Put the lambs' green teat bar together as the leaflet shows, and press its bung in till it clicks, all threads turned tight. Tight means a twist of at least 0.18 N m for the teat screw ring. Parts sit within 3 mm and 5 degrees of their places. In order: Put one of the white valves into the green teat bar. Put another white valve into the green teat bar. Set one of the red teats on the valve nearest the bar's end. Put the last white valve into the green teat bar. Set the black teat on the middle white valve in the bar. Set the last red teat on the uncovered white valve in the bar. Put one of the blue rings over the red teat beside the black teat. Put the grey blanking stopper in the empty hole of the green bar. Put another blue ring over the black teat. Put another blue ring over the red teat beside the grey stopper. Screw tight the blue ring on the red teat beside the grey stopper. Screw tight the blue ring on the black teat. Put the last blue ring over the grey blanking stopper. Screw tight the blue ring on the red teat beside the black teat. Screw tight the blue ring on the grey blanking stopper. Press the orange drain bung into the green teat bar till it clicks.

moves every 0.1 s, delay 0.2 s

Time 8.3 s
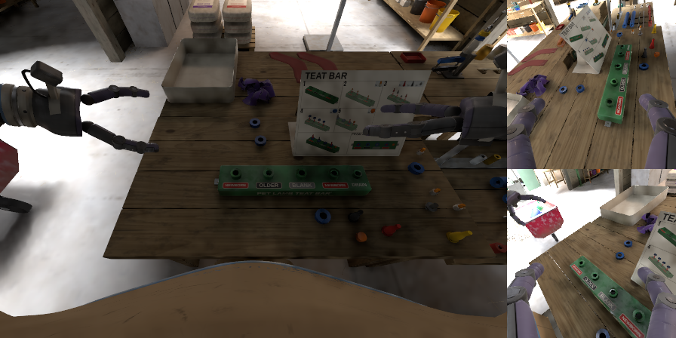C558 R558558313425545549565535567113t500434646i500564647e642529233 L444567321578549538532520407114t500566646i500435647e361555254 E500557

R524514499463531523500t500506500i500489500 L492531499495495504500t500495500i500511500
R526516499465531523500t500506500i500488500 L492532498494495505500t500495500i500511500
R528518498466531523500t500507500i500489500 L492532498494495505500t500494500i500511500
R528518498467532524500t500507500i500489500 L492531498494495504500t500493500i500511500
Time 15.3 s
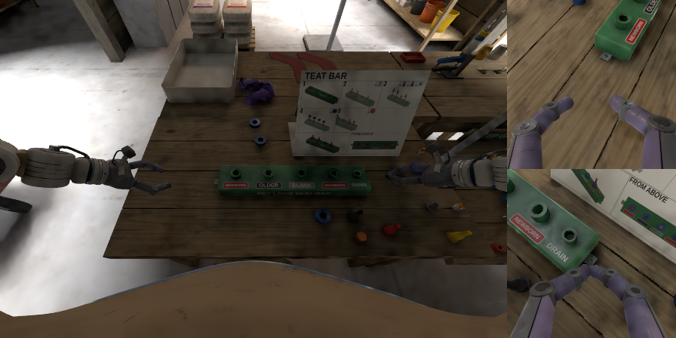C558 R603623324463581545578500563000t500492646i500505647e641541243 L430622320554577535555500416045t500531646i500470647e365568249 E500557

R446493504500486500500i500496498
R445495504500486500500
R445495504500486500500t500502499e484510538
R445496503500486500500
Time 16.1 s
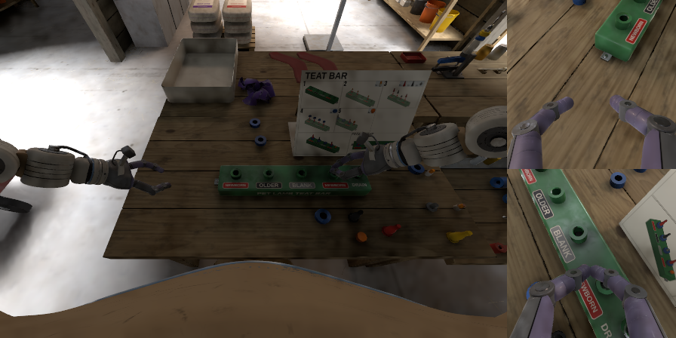C558 R558620327449581528548500588000t500492646i500505647e631550268 L430622320554577535555500416045t500531646i500470647e365568249 E500557

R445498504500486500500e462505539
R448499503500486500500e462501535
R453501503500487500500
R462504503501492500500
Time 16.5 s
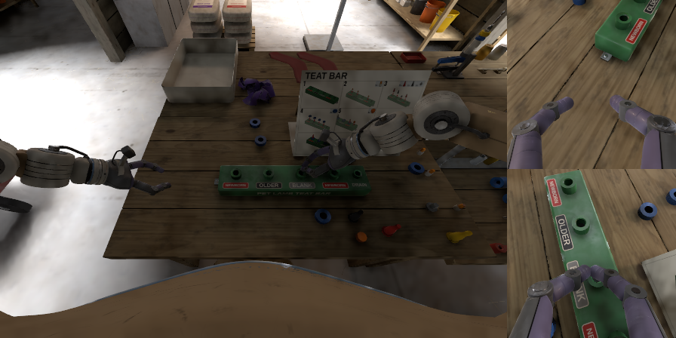C558 R536620328444581517530501595000t500491645i500505646e618554284 L430622320554577535555500417045t500531646i500470647e365568248 E500557

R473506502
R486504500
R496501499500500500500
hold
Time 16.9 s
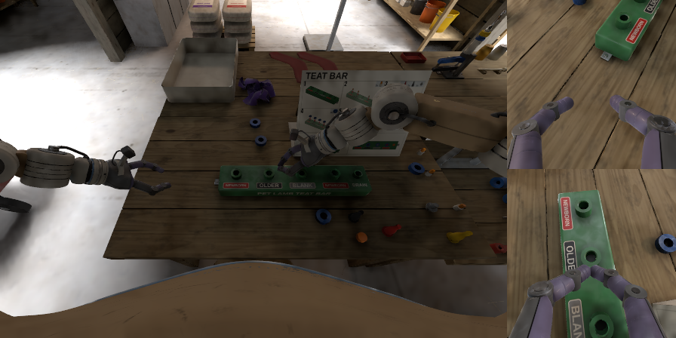C558 R520621330442581510517500598000t500491645i500505646e605555293 L431622319554576535555500417045t500531646i500470647e366568248 E500557

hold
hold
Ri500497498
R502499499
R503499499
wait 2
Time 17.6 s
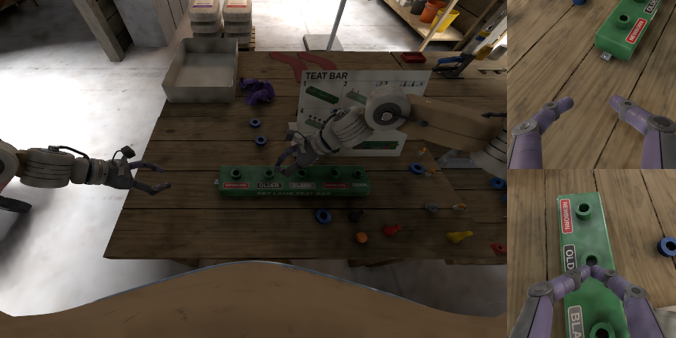C558 R518622330442581510517500598000t500491645i500505646e604555293 L430622319554576535555500416045t500531646i500470647e365568248 E500557

hold
R515500498501499504500t500500499i500499499
R531502499501498508500t500491501i500509501
R546503499502500511500t500483501i500520501
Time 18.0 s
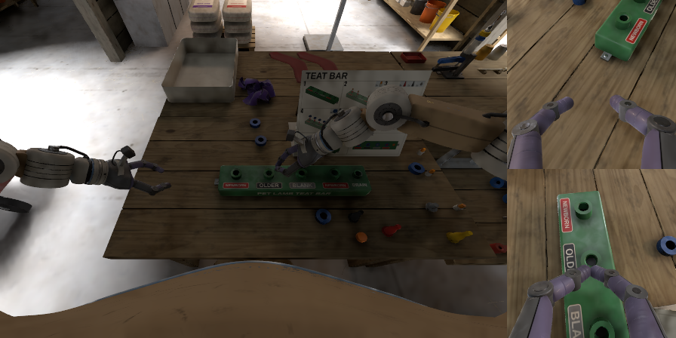C558 R519622330442581510517500599000t500491645i500505646e604555293 L430622319554576535555500416045t500531646i500470647e366568248 E500557

R554504499502502511500t500482501i500522501
R557504498502502511500
R559504499502502511500i500507500e530496467
R559504499502503511500t500499500
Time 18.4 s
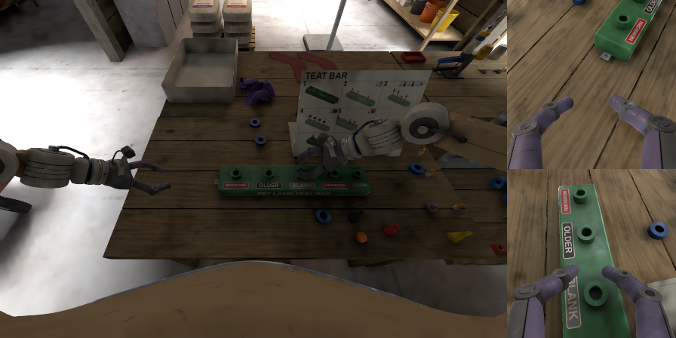C558 R537623330431572512518500598033t500474646i500524647e618558282 L430622319554576535555500416045t500531646i500470647e365568248 E500557

R559504499502503511500
R559505499503503511500
R559505499503504511500t500501500i500499500
R558505499503505510500
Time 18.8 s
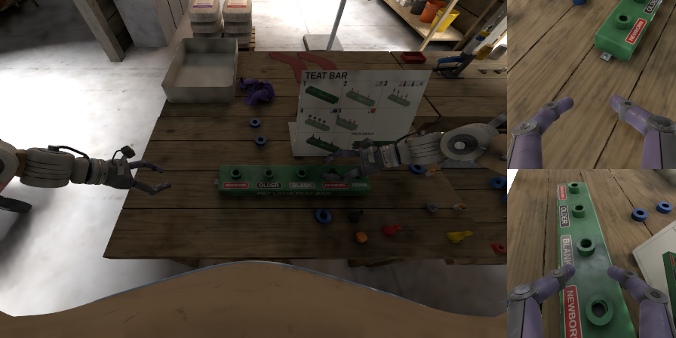C558 R561625330422560517521500598039t500471646i500528647e628556269 L430622320554576535555500416045t500531646i500470647e365568248 E500557

R557504499502506509500
R556504498502507508500
R556504499502508507500
R556504498502511504500
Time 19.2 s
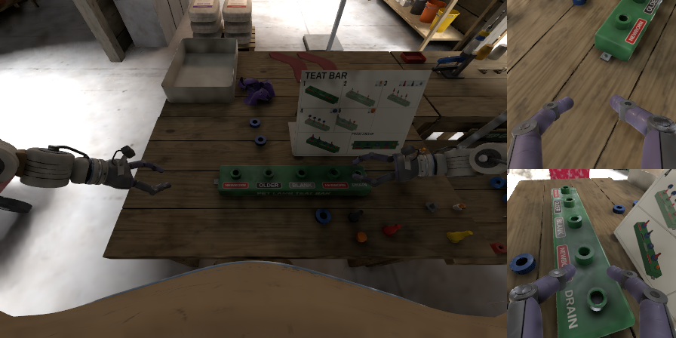C558 R584627330416548525529500596038t500472646i500527647e631557264 L430622320554577535555500416045t500531646i500470647e365568249 E500557

R554502498501514502500
R551501498500517500500
R545500498499517499500
R540500498498518497500
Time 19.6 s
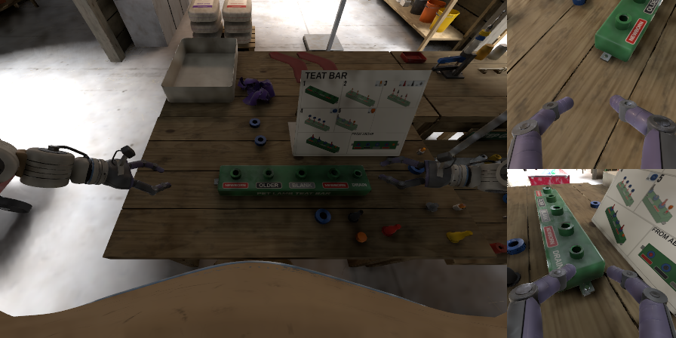C558 R607629330419543540544500590038t500472646i500527647e630560263 L430622320554577535555500416045t500531646i500470647e365568248 E500557

R535499499498518496500e511497474
R531498499497518496500
R529497499496518496500
R527497499495519495500
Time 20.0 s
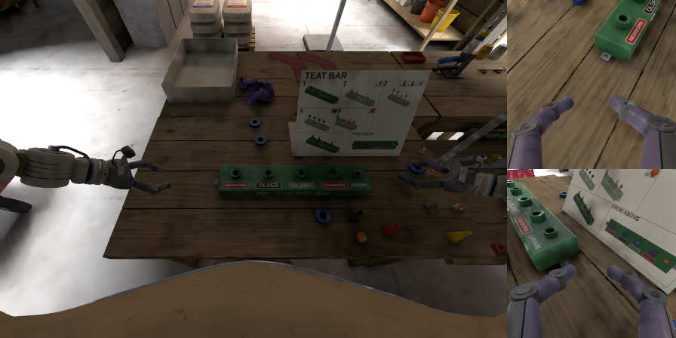C558 R624630331433547557565500576038t500472646i500527647e633561255 L430622320554577535555500416045t500531646i500470647e365568249 E500557

R526496499495519495500
R524495499495519495500
R522495500494518496500
R521495500494519496500
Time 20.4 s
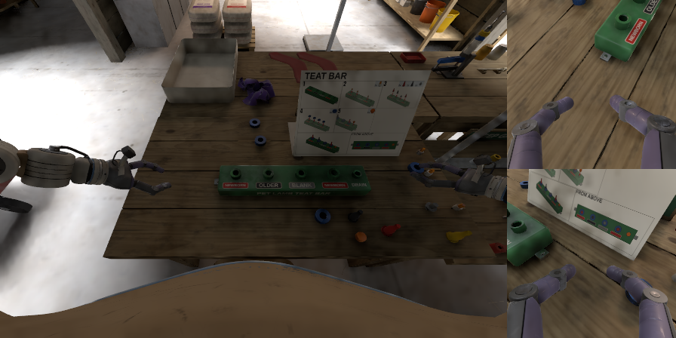C558 R636629331452555568582501557038t500472646i500527647e637558244 L430622320554577535555500416045t500531646i500470647e365568249 E500557

R520496500493518496500
R518496499493518497500
R518496500492518498500
R517496500492519498500
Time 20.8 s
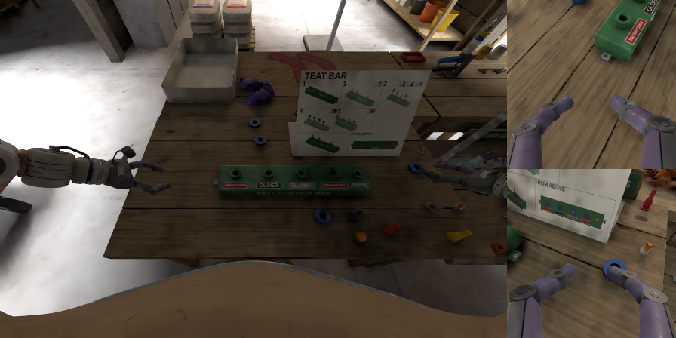C558 R645629332474564572594500534038t500472646i500527647e640552238 L430622320554577535555500416045t500531646i500470647e365568249 E500557

R517495501492519498500
R518497500492518499500
R519498502493517499500
R519503505495513499500
